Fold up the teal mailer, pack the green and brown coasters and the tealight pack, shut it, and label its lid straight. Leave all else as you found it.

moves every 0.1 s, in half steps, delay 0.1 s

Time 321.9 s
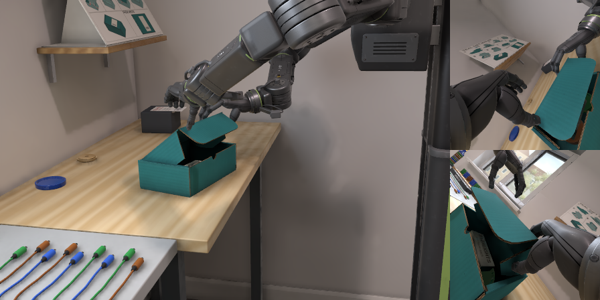C516 R489582583434575489430434473047t512509605i518569605m503568605r489562602l477564592e552538663 L476565546475585546534552422060t513497605i518425605m503425606r489424602l477423591e531506453

L528488528475472481500
L526488529475472481500
L524490529477472481500
L524492529477472479500
L522494529477472479500
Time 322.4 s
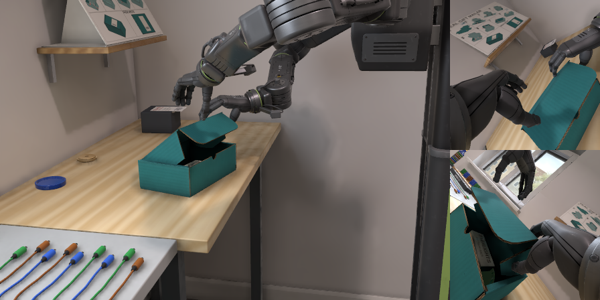C516 R489582583434575489430434473047t512509605i518569605m503568605r489562602l477564592e552537663 L481563550481595526556532424060t513497605i518425605m503425606r489424602l477423591e528506456

L525502537479476483500
L532518552486484490500
L537530559
L530536552
L519538536498500500500
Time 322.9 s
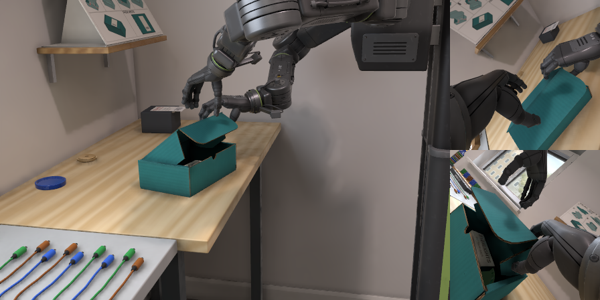C516 R489582583434575489430434473047t512509605i518569605m503568605r489562602l477564592e552538663 L487564559490599510572514432060t513497605i518425605m503425606r489424602l477423591e517506467

L511538519
R508494513500498500500 L505534507
R519478538499494496500
R530472554499488490500
R536484553497480482500 L504500501
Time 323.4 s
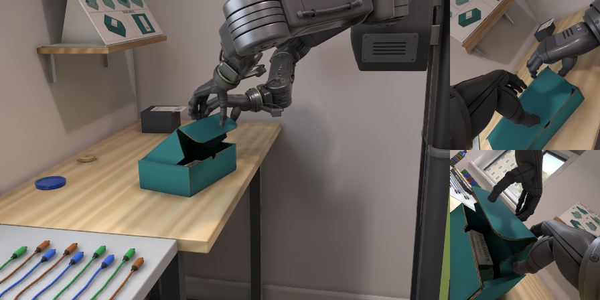C516 R490581585435575488430435472047t512509605i518569605m503568605r489562602l477564592e554536666 L490573564491599508572513432060t513497605i518425605m503425606r489424602l477423591e514511472

R538500543495472477500t500497500i500506500m500505500r500511500l500511500e538444557
R537512533494468473500t500494500i500509500m500508500r500514500e535446550
R534516527494466471500i500508500l501508499
R529518522494466469500l500504499
R522530513494472473500i500501500
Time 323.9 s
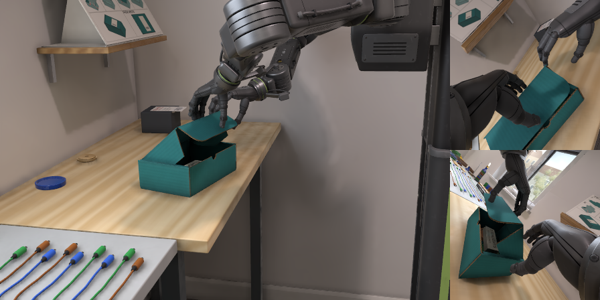C516 R499581594453584474426446459058t512504605i518575606m503574605r489575602l477575592e563525679 L490573565491599509572513432060t513497605i517424605m503425606r489424602l477423591e514512472

R511556494497482482500i500499500
R504566483499490490500 Li501501500
R502548486
hold
hold
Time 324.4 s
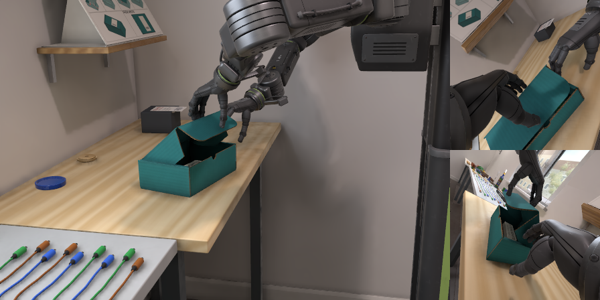C516 R502591594468589467426455450060t512503605i518576606m503575605r489576602l477578591e564527678 L490573565491599509572513432060t513497605i518424605m503425606r489424602l477423591e514512472

R502498500 Li500502500
hold
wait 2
R500498500
R498496500
hold
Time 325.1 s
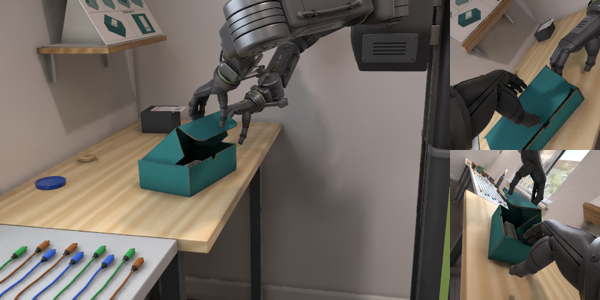C516 R502592594468589467426455450060t512503605i518576606m503575605r489576602l477578591e564528678 L490573565491599509572513432060t513497605i518424605m503425606r489424602l477423591e514512472

L502500498i500502501
hold
hold
R502510498 L502500500502500502500
R501520496 L498502502505500503500i499502500
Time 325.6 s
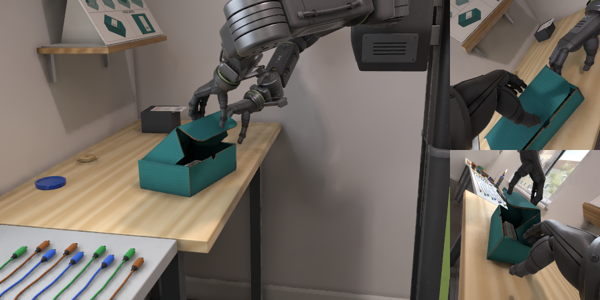C516 R501592594468589467426455450060t512503605i518576606m503575605r489576602l477578591e563528678 L490573565491599509572513432060t513497605i518424606m503425606r489424602l477423591e514512472

R499528496 L498502502505500503500
R499526496 L496504503505500507500e500504500
R500518498 L494514503512500514500
R502512498 L492524503519500522500
L490532501521500523500
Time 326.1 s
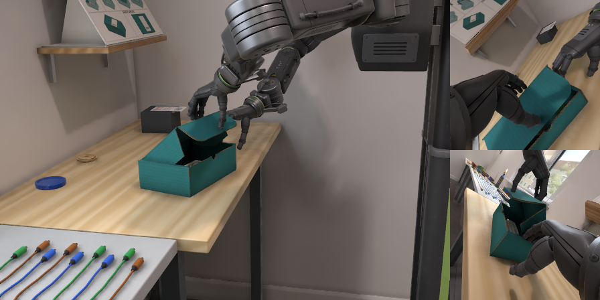C516 R501596593468588466426454450061t512503605i518576606m503577604r489576602l477578591e564532677 L489574565486598513571520433060t512498605i517425606m503425606r489424602l477423591e514513471

L488532504519500520500i501500500
Rm500497502 L486534504514500514500
L485532508509500509500t500499500
Ri499500500 L483532508505500503500
Rm500497502 L483530510500500498500t500498500i500499500
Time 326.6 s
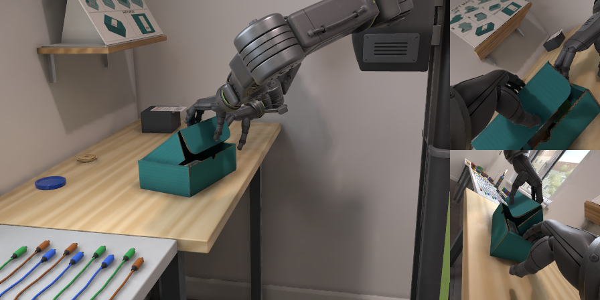C516 R501596593467588466427453451061t512503605i518576605m503577604r489576602l477578591e565533677 L486581567473593525568537436060t513498604i518425606m503425606r489424602l477423591e518523470

L489530506495500495500
Rm500496502 L494528503493500493500
L500520500493500495500t500497500
Ri501500500 L500510498495500497500
L500506498t500495501i500502500
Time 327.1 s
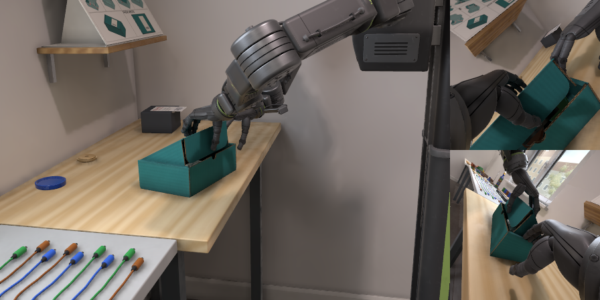C516 R501596593467588466427453451061t512503605i517576605m503577605r489576602l477578591e565533677 L484586568476594523569533436063t513499604i518423605m503424605r489424602l477423591e516525473

Li500503500m500501500
Rm500495502 Lt500494501
L500504500497500496500t500493500i500504500m500502500
L504508497490500489500
R500508498m501494502 L507510495481500480500t500493500e475466524
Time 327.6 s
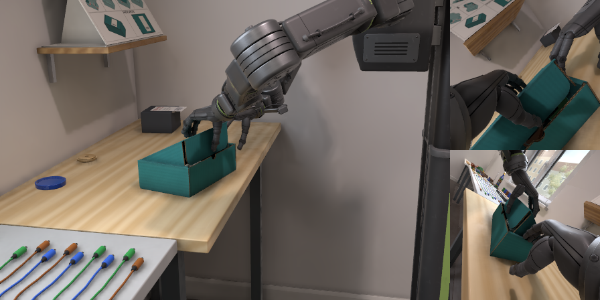C516 R501596593467588466427453451061t512503605i518576605m503577605r489576602l477578591e565533677 L484587568476595522569532435064t513499605i518423605m503423605r489424602l477423591e516525473

R505496503m501494501e490480503 L507514495476500473500t500493500i500504500
R510482511 L506512497474500471500t499494500m500503500
R514470516 L502510500472500472500i499504501
R519460520m500500499 L498508502472500472500i499504501m500505500
R523462523m499504499 L493510505477500477500
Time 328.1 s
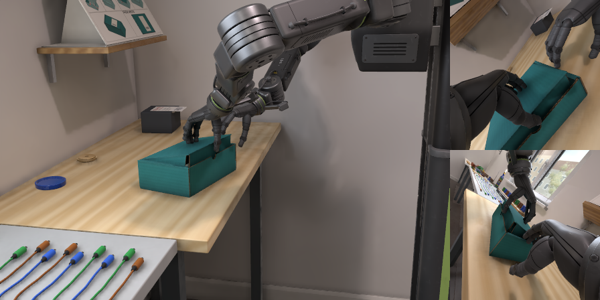C516 R502594594468588466426454450059t512503605i518576605m504572607r489576602l477578591e565529679 L485589567491599509572513432063t514498604i518424605m503422605r489424602l477423591e511518479

R524466525 L487512508483500482500
R526470527 L485514508495500495500t498491500i500504500m500504500
R526472525 L487514506505500505500t499499500m500499500
R520480515 L494510503507500509500t500504500i500498500
R511490507 Lt501505500i500496500m500497500
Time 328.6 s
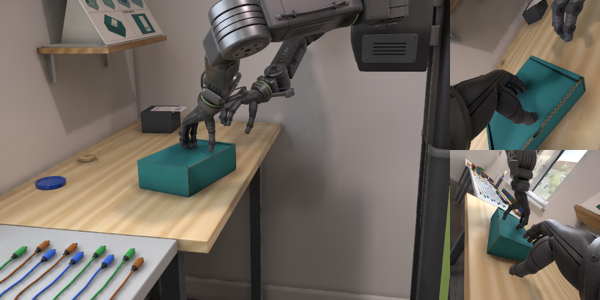C516 R507586600468589467426455450060t512503605i518576605m503575606r489576602l477578591e571522684 L483591569502600498573497431050t512491604i517431605m503427605r489424602l477423591e507515485

Lt501504500i500494500m500497501
Li500493500
Li500491500m500499501
Lm500498501
Li501494500
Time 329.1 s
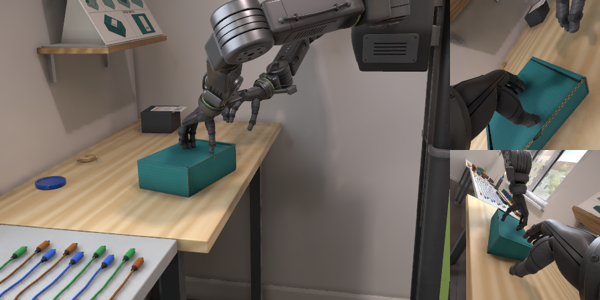C516 R509584601468589467426455450060t512503605i518576605m503575606r489576602l477578591e573521685 L483592569499600501573501431057t513496604i517427605m503426605r489424602l477423591e508516484

R507498509 L502490498i501498500m500497501
R516496524 L502464498i500502500m500496501e497472496
R524494539 L502440500e497454492
R529492546 L502424500m500500499
R526494539 L504436499i500501500m500501499
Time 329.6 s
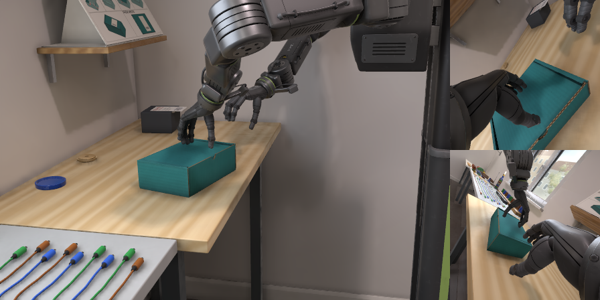C516 R510584605468589467426455450060t512503605i518576605m503575606r489576602l477578591e577520687 L482587569500600500573500432061t513497604i518423605m503423606r489424602l477423591e507512483

R515496522 L502462500m500502500
Lm500501500
L500498498
hold
hold
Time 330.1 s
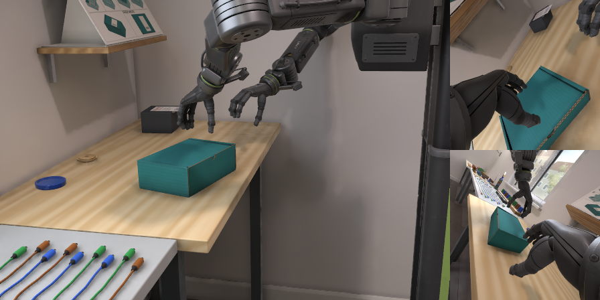C516 R514583610468589467426455450060t512503605i518576605m503575606r489576602l477578591e583519689 L483579569500600500573500432060t513497604i518424605m503424605r489424602l477423591e507507482

hold
hold
R504500499
hold
hold
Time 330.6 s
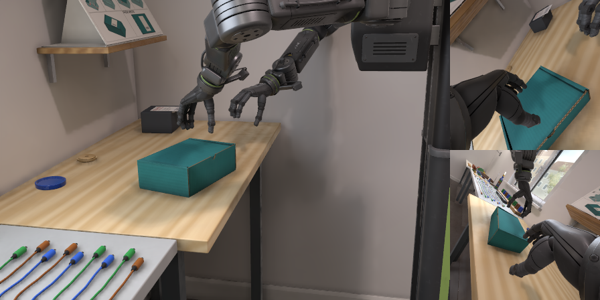C516 R514583610468589467426455450060t512503605i518576605m503575606r489576602l477578591e583519689 L483579569500600500573500432060t513497604i518424605m503424605r489424602l477423591e507507482

hold
R498496512502514500500
R494492529506530499500e498484502
R493490539508540499500e499478504
R494490541510542499500e498488500
R494492541510542499500e498494500
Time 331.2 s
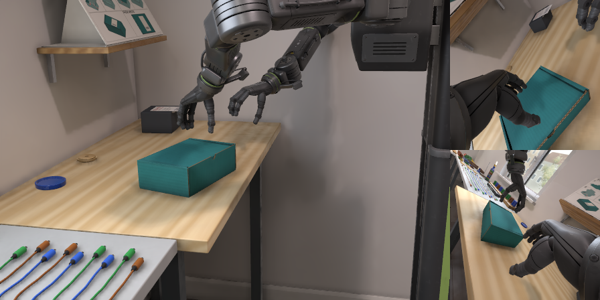C516 R513582615464590474419456460060t513503605i518576605m503575606r489576602l477578591e584517690 L483579569500600500573500432060t513497604i518424605m503424605r489424602l477423591e507507482

R492492542510544499500e496498501
R492490542508544499500e492500497
R491490538508540499500
R495494525506528499500
hold
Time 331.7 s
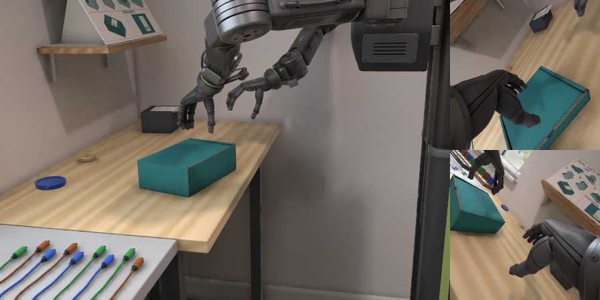C516 R510581625460591492410459486060t513503605i518576605m503575606r489576602l477578591e584516690 L483579569500600500573500432060t513497604i518424605m503424605r489424602l477423591e507507482

hold
hold
R502498500 B501501500
B507507500
B516518501
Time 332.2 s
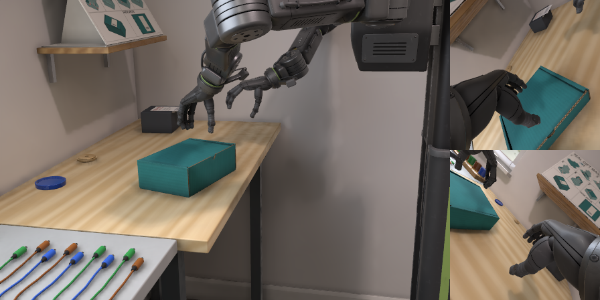C516 R510580626460591496409460491060t513503605i518576605m503575606r489576602l477578591e583517690 L482579569500600500573500432060t513497604i518424605m503424605r489424602l477423591e507507482

B525528501
B529533501
B527530501
B519521501
hold
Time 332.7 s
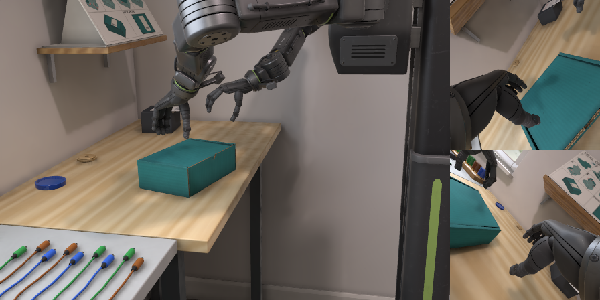C516 R496580616460592496409460490060t513503605i518576605m503575606r489576602l477578591e567517679 L468579559500600500573500432060t513497604i518424605m503424605r489424602l477423591e492507472

hold
hold
hold
hold
hold
